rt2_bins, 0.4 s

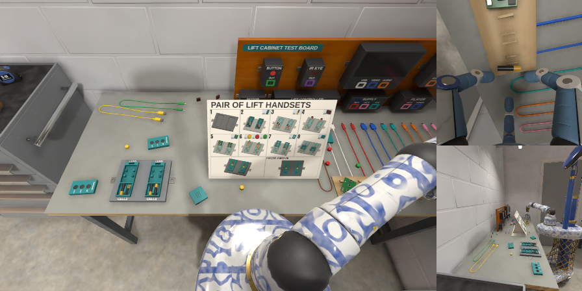R 319 -590 35, 1 1 -100, 76 -65 0, 56, tips 0 -36 137, 31 18 137, -31 18 137. Base. Camera 12 151 728, 58 0 -82, 0 -100 0

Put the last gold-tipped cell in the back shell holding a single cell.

0 129 128 115 128 128 128 161 128 129 127 127 127 126 130 127 126 128 128 128
